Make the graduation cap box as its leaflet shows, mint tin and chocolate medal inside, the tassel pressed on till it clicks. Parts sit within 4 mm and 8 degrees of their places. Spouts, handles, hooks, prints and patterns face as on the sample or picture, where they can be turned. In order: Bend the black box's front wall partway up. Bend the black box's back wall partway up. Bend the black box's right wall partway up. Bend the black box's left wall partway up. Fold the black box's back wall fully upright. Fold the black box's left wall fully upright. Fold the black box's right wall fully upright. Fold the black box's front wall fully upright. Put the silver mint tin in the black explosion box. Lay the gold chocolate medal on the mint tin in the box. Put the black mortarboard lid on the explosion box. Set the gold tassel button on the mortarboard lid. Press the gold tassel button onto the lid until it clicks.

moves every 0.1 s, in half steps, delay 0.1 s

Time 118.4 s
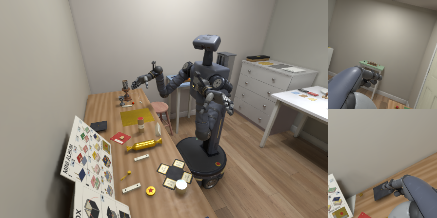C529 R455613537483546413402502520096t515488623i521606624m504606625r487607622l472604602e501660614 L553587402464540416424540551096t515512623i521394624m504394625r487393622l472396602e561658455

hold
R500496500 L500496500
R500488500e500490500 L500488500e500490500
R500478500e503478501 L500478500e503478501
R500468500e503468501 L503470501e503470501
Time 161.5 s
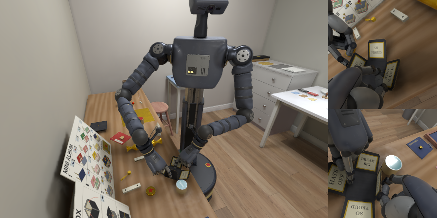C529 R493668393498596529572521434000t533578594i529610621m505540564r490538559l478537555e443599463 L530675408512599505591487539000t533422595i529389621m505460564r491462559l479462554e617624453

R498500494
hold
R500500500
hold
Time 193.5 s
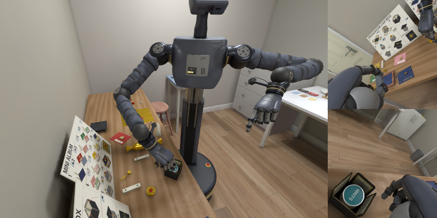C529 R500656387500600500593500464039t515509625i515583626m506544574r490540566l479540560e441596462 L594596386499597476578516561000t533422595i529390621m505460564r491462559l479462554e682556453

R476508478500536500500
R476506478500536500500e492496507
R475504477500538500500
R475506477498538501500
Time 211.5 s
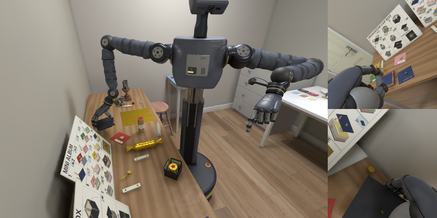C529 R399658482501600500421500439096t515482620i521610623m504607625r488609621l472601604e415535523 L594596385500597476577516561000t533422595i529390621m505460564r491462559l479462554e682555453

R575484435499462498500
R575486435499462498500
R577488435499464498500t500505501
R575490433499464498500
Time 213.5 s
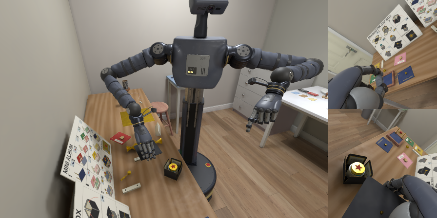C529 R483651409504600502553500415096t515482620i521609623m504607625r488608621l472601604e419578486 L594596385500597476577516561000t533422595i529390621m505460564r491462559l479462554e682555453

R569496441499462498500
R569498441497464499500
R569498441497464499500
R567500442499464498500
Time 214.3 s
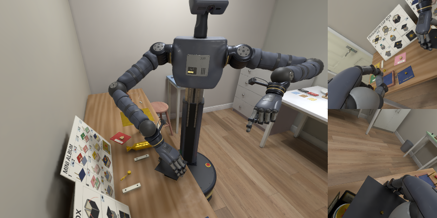C529 R511653385505600504589498455096t515482620i521609623m504607625r488608621l472601604e441587453 L594596385500597476577516561000t533422595i529390621m505460564r491462559l479462554e682555453

hold
hold
hold
hold
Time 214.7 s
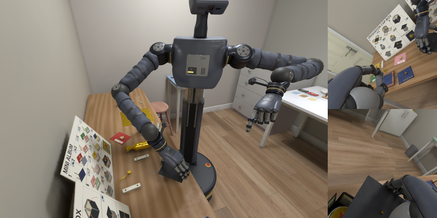C529 R512654384504600504590498457096t515482620i521609623m504607625r488608621l472601604e442587452 L594596386500597476578516561000t533422595i529390621m505460564r491462559l479462554e682555453

hold
hold
R497500499
hold
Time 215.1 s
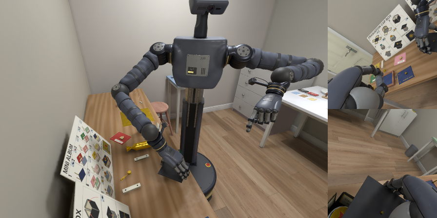C529 R512654384504600504590498457096t515482620i521609623m504607625r488608621l472601604e442587452 L594596385499597476577516561000t533422595i529390621m505460564r491462559l479462554e682555453

R500500500
hold
hold
R507500521498500507500
R514502542496500514500
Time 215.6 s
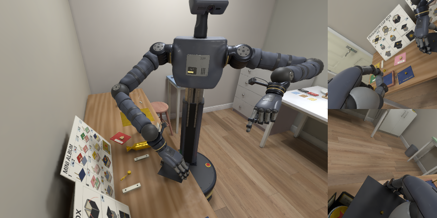C529 R512654385503600504590499457096t515482620i521609623m504607625r488608621l472601604e442587452 L594596385500597476577516561000t533422595i529390621m505460564r491462559l479462554e682555453

R516504554494500519500
R518504553494500519500i499495502e487488504
R516502547495500516500
R513504538496500514500
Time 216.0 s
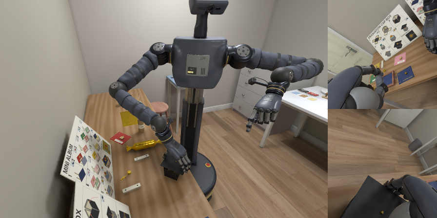C529 R515655397488599498590510457096t515482620i520610623m504607625r488608621l472601604e439585454 L594596386499597476577516561000t533422595i529390621m505460564r491462559l479462554e682556453

R508514523499500509500
R502520506
R493514498
R486504496
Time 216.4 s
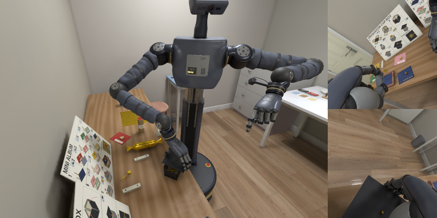C529 R516658399484599498589513457096t515482620i520610623m504607625r487608621l472601604e439586455 L594596385499597476578516561000t533422595i529390621m505460564r491462559l479462554e682556453

R481500494
R481498494501500497500
R486498496506500485500
R488498496510500473500
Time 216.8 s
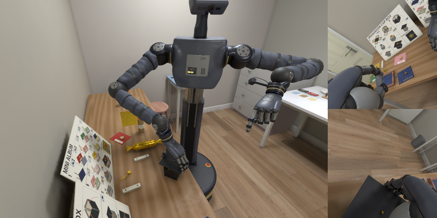C529 R512658398487599499590511457096t515482620i520610623m504607625r487608621l472601604e438586456 L594596385499597476578516561000t533422595i529390621m505460564r491462559l479462554e682556453

R488498496510500472500
R485498494507500477500
R484498495506500481500
R484500495506500481500
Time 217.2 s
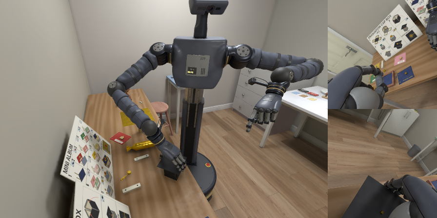C529 R510657398506600506590497457096t515482620i520610623m504607625r487608621l472601604e435586459 L594596385500597476578516561000t533422595i529390621m505460564r491462559l479462554e682556453

R486502496507502477500
R491502497508502474500
R500502500507500483500
R512500504
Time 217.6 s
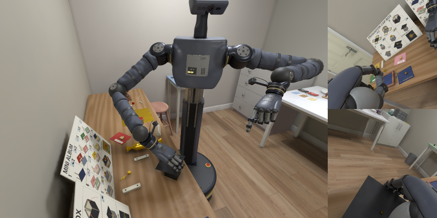C529 R508658397523597511588484456096t515482620i520610623m504607625r487608621l472601604e435590463 L594596385500597476578516561000t533422595i529390621m505460564r491462559l479462554e682556453

R519500506e501496496
R519500506499500503500e499492492
R514502504494500513500
R509506503491500524500
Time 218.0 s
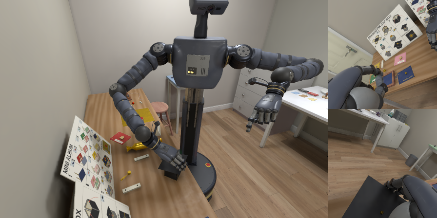C529 R512658398520598510589487457096t515482620i520610623m504607625r487608621l472601604e436589461 L594596385500597476577516561000t533422595i529390621m505460564r491462559l479462554e682556453

R507508502492500526500
R507510502492500521500
R503512501496500512500
R496514501
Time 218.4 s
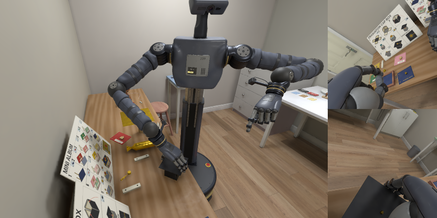C529 R513660398505600505590498457096t515482620i520610623m504607625r487608621l472601604e436586458 L594596385499597476577516561000t533422595i529390621m505460564r491462559l479462554e682556453

R496514499
R497512499
R500508500
hold
